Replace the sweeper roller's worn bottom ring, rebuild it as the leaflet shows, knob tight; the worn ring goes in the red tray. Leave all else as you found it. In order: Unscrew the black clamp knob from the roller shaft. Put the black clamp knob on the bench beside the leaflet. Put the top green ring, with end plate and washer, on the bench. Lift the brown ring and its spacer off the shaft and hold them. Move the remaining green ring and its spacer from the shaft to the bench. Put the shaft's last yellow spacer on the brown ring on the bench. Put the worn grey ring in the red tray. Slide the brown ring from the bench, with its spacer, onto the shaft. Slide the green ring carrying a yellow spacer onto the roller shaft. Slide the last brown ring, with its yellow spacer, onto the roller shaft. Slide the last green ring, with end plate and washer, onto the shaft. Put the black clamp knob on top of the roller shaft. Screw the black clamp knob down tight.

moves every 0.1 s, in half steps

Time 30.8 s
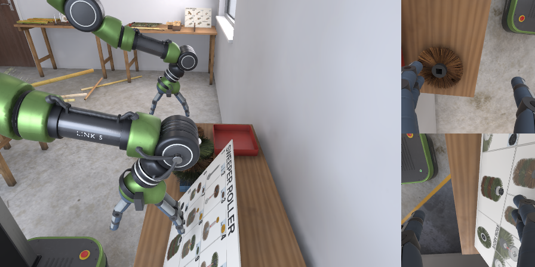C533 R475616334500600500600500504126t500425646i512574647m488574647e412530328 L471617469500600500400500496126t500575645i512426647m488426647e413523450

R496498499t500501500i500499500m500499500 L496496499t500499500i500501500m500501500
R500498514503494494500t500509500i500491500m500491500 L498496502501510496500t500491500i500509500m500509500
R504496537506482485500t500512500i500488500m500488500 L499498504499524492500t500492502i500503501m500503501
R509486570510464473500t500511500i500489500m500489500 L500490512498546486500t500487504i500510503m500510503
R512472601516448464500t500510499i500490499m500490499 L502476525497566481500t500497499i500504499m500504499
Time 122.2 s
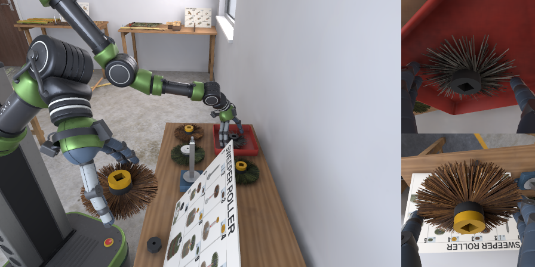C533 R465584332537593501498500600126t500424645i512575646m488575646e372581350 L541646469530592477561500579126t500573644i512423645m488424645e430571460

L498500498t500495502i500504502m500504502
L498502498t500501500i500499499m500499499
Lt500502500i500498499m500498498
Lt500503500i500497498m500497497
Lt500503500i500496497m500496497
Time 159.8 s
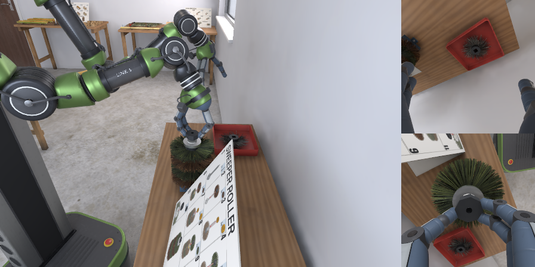C533 R498599403496600500412497548027t500478645i512525646m488519646e406557378 L515584478529593477562500578126t500584640i512417641m488417641e416578463

R500500492500638498500t500517494i500480493m500490497
R498500492498638498500
R498500492498630500500t500513496i500485496m500493498
R496498493498592500500t500504499i500495499m500498500
R497498495498540500500t500499500i500501500m500501500
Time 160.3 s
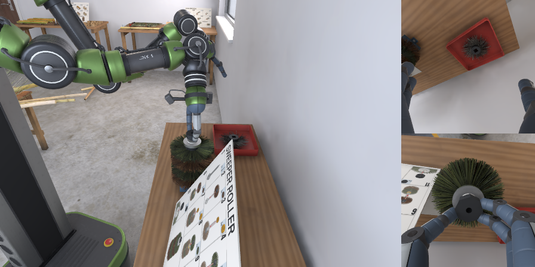C533 R499599402498600502490497600028t500477645i512525646m488520646e418540383 L515584478529593477562500578126t500584640i512417641m488417641e416578463

R496500499500470500500t500498500i500502500m500502500
R495500503500412500500t500497500i500503500m500503500
R493500504500376498500t500496500i500504500m500504500
R492496502499364496500t500493500i500506500m500509500
R492496500499362496500t500493500i500504500m500509500
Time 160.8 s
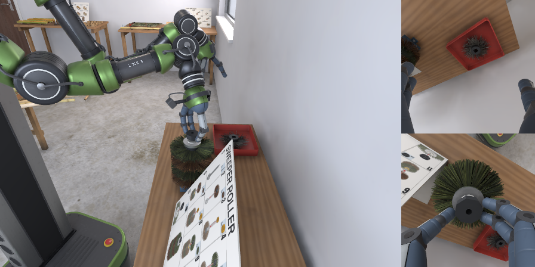C533 R498599402497600501438497579039t500472645i512530646m488525646e410553380 L515584478529593477562500578126t500584640i512417641m488417641e416578463

R491498498501364496500t500503500i500495500m500499500
R493498495501364496500t500504500i500495500
R497498495501370496500i500495500m500496500
R499496496501408496500t500499500i500499500m500501500
R499498496501458496500t500505499i500496499m500497499
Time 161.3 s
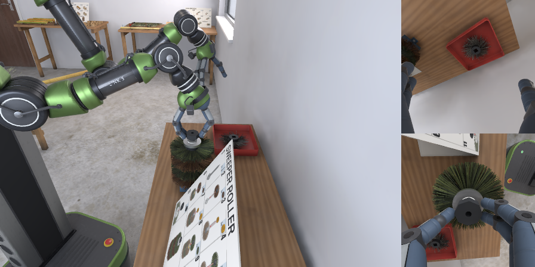C533 R498599402499600499400499493037t500472645i512527646m488525646e401564372 L515584478529593477562500578126t500584640i512417641m488417641e416578463

R496498499502530498500t500514497i500490498m500491498 L496498499
R496500499502588500500t500521493i500484496m500484496
R496498499500624500500t500517494i500487496m500486496
R498498498500636500500t500513496i500489497m500489497
R498498498500638500500t500511497i500490498m500490498
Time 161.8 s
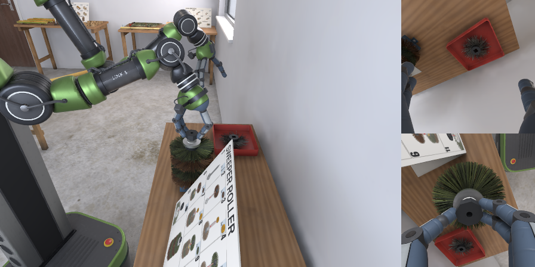C533 R497599402499600501412499548030t500477644i512524646m488523646e404560377 L515584478529593477562500578126t500584640i512417641m488417641e415578463

R498498498498638498500t500510497i500491498m500491498
R498498498498638500500i500492498m500492498
R496498499496632501500t500509498
R497498497498594500500t500508498i500493498m500493498
hold
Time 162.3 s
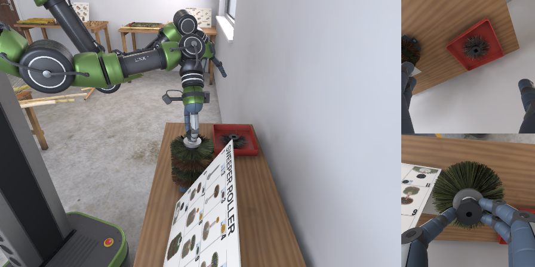C533 R497599402500600500489500599031t500476645i512524646m488523646e416543384 L515584478529593477562500578126t500584640i512417641m488417641e415578463

R495498497498516500500t500508498i500494499m500494499
hold
Rt500507498
hold
R498498498t500505499i500496499m500496499
Rt500502500i500499500m500499500
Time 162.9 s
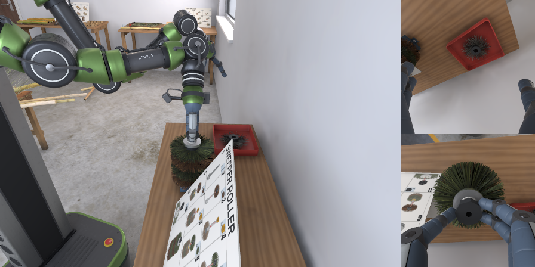C533 R497599402500600500496500600031t500475645i512524646m488523646e417541384 L515584478529593477562500578126t500584640i512417641m488417641e415578463

R498498498500494500500t500499500i500501500m500501500
R498500498502456500500t500498500i500502500m500502500
R498500498502412500500t500497500i500504500m500504500
R496500499500378500500t500496500i500505500m500505500
R495496497500366498500t500496500i500505500m500505500
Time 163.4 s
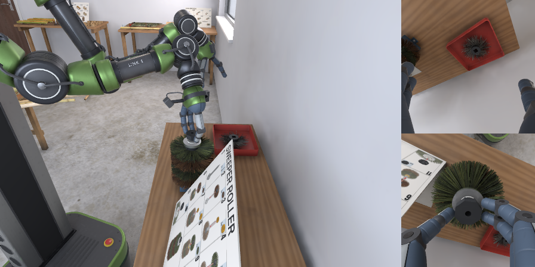C533 R498599402499600501447499585040t500471645i512529647m488528646e411551382 L515584478529593477562500578126t500584640i512417641m488417641e415578463

R495496497500364498500i500503500m500504500
R497498497500364498500t500504500i500495500m500496500
R498498498500362498500t500504500i500495500
R500500498500370498500t500504500i500495500
R500498498502408498500i500499500m500499500
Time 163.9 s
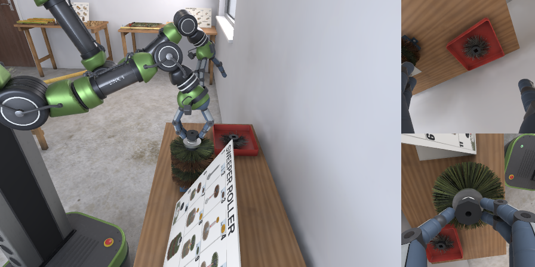C533 R497599402499600499400499499035t500473645i512525647m488525646e401563373 L515584478529593477562500578126t500584640i512417641m488417641e415578463

R498498498502460498500t500508498i500495499m500496499
R495498497502530500500t500516495i500488497m500489497
R495498497500586500500t500514496
R498498498500622500500t500511497m500491498
R498498498500636500500t500510497i500491497m500493498
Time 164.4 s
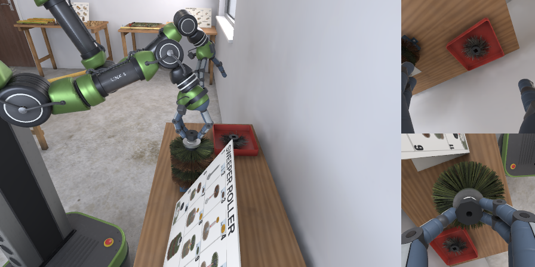C533 R497599402499600500408499538030t500476644i512524646m488523646e402562375 L515584478529593477562500578126t500584640i512417641m488417641e415578463

R498498498500638498500t500508498i500492498
R498498498498638498500m500494499
R498498498498638500500t500507499i500493499m500495499
R496498499498630500500t500505499i500495499m500496499
R495498497498592500500t500502500i500498500m500499500
